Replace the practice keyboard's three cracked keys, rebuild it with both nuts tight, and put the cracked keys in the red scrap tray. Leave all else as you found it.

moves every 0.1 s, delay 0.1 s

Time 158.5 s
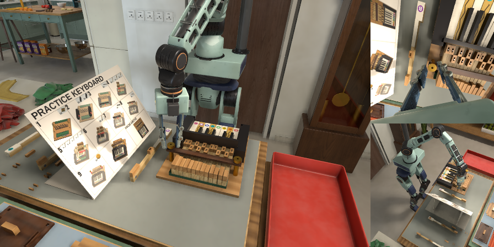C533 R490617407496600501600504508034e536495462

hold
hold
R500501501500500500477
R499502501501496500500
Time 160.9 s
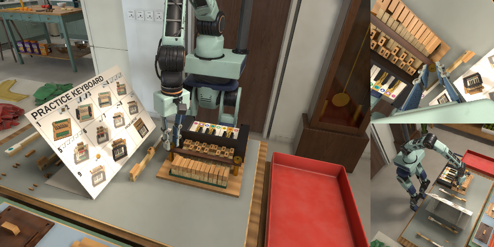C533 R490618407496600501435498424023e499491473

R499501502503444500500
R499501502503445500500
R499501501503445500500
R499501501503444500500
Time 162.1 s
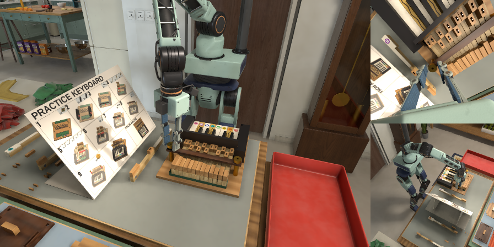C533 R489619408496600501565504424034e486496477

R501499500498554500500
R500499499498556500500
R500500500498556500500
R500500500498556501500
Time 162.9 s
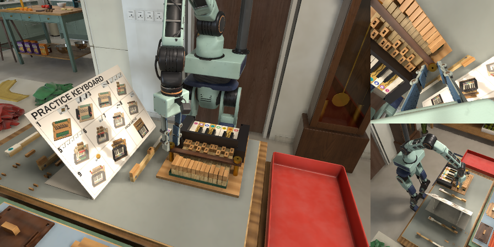C533 R490618408496600501424498435034e500491473

R500499500498555500500e514498495
R500500500498556500500
R500500500498556500500
R500500500498556500500
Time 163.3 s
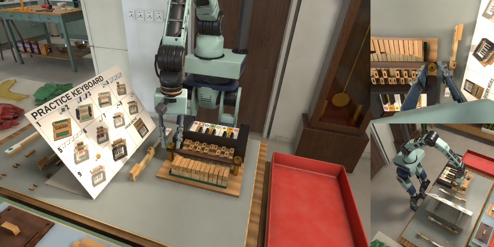C533 R490618407496600501403496525034e509490470

R500500500499555501500
R500500500498556501500
R500500500498555501500
R499500501498556500500
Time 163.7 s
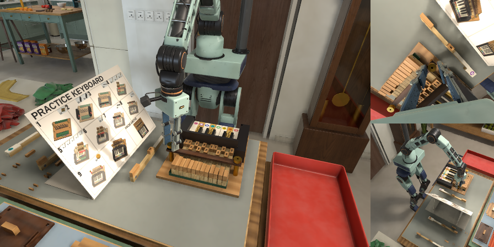C533 R490618407496600501454497589034e518490467

R500500500498556500500
R500500500498556501500
R500500500498556501500
R500500500498555501500
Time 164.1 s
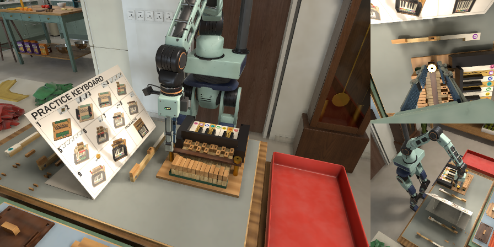C533 R490618407496600502536500593034e526491465

R500500500498556501500
R500500501498555501500
R500500501498555501500
R500500500498552501500
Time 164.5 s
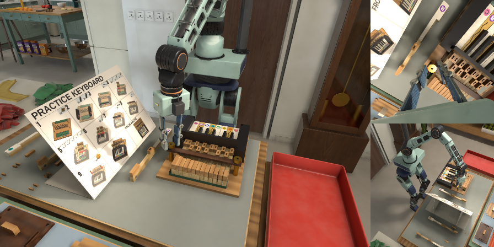C533 R490617407496600502594503535034e534494462

R500500500498532500500
R500500500499511500500
R499500500
hold
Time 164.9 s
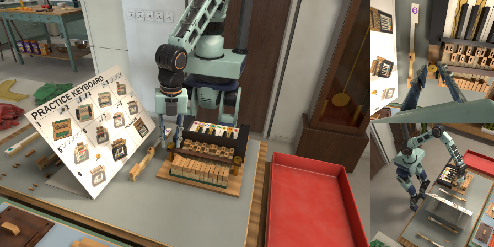C533 R490617407496600501600504507034e536495462

R500500500500500500477
hold
R500500500
hold
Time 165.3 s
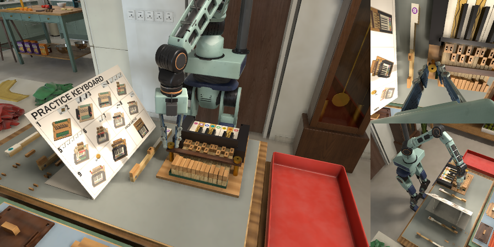C533 R490618407496600501600504507024e536495462

hold
hold
R499500500500496501500
R499500500501476500500
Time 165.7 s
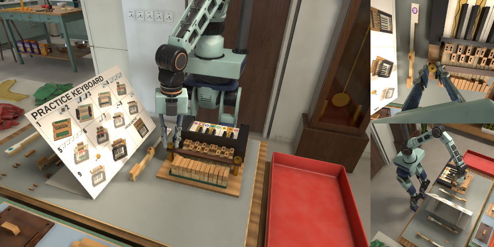C533 R490618407496600501600504508023e536495462

R500500500502454500500
R500500500502444500500
R501501500502442499500
R501501500503443499500
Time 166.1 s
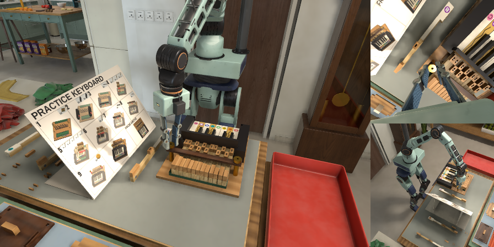C533 R490618407495600501565502576023e529492464

R501501500503443499500
R501501500503442499500
R501501501502442499500
R501501501502443499500
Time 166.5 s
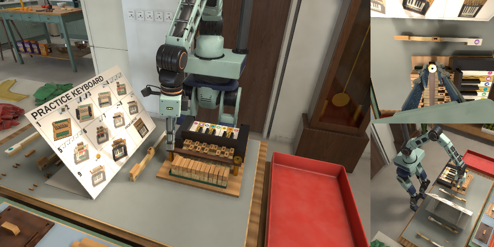C533 R489618407495600501484498599023e521490466

R501501501503443499500
R501501502504442499500
R501501502503443499500
R501501502503443499500
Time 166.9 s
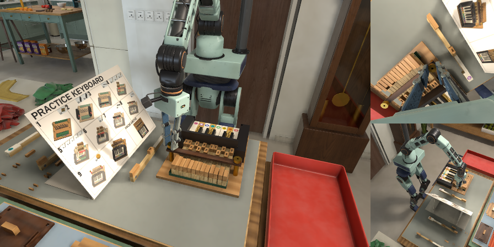C533 R490618407495600501420496560023e515490468

R501501503503443499500
R500501503503443499500
R500501503503442500500
R500501503503442500500
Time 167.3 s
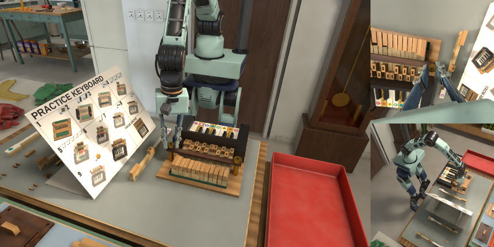C533 R490618407496600501403496477023e507490471

R499502502503443500500
R499502502503443500500
R499501502503447500500
R499501502502466500500
